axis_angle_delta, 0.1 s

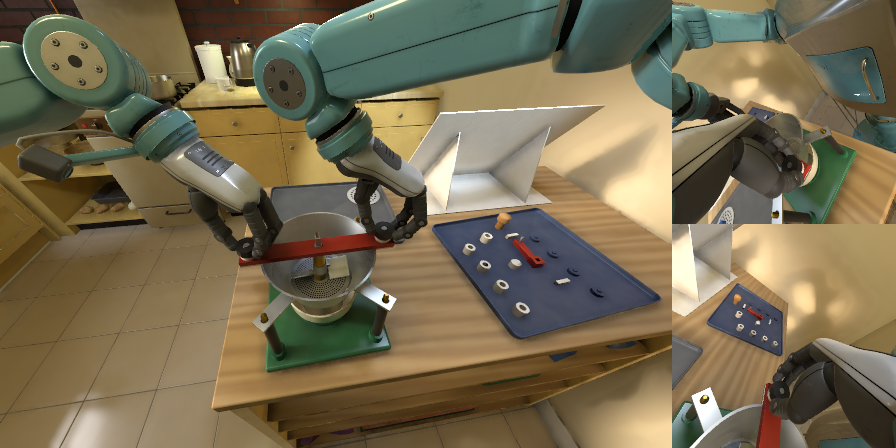R 442 -61 1057, 0 0 -100, -17 -99 0, 20, tips 11 29 124, 25 61 125, 7 66 126. L 401 133 1058, 0 0 -100, 17 99 0, 20, tips 19 -28 124, 24 -65 126, 5 -62 125. Base. Camera 181 3 1299, 74 2 -67, 3 -100 0

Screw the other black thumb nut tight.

right position: -0.2 0.0 0.0; rotation: 0.31 0.37 -0.88 0.3; gripper: 0.5; thumb: 1.0 1.3 -0.3; index: -0.2 -0.5 -0.2; middle: -0.1 -1.0 -0.4
left position: -0.2 0.0 0.0; rotation: 0.61 -0.38 -0.69 0.3; gripper: 0.6; thumb: -0.5 -1.1 -0.3; index: -0.1 0.9 -0.2; middle: 0.1 0.2 -0.1
base: 0.0 0.0 0.0
